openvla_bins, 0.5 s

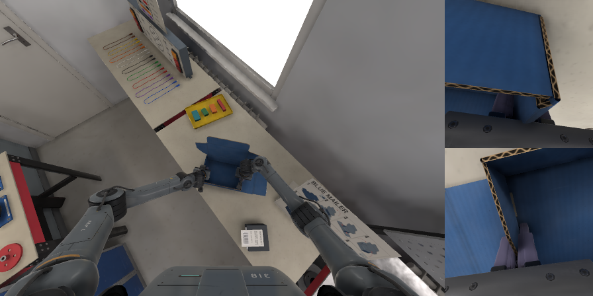R 122 194 945, -2 45 89, -97 -22 9, 7. L -115 137 957, 5 -11 99, -98 -19 3, 19. Base. Head 0 69. Camera 967, 0 -36 -93

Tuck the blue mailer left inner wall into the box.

128 128 128 128 128 128 0 127 128 130 129 121 127 40 128 128 128 128 128
